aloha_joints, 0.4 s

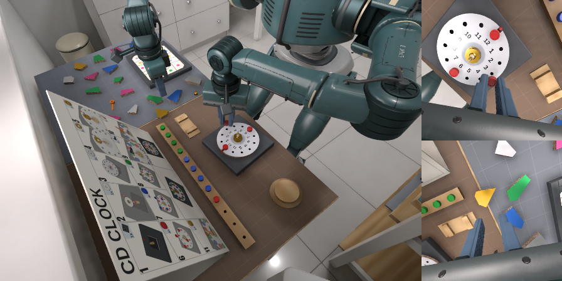R joints 114 41 -116 101 -74 78 74, 464 -195 855, -1 0 -100, -34 -94 1, 25. L joints 92 21 -91 103 -89 90 -67, 406 26 830, 0 1 -100, 50 -86 -1, 14. Torso joints 256. Base. Camera 719 321 1332, -38 -45 -81, -71 70 -6
[1.602, 0.360, -1.586, 1.800, -1.545, 1.567, -1.172, 0.12, 1.989, 0.722, -2.024, 1.768, -1.291, 1.362, 1.295, 0.23, 0.256, 0.000, 0.000, 0.000]

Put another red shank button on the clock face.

[1.591, 0.363, -1.591, 1.801, -1.558, 1.553, -1.179, 0.00, 1.989, 0.722, -2.024, 1.768, -1.291, 1.362, 1.295, 0.23, 0.256, 0.000, 0.000, 0.000]
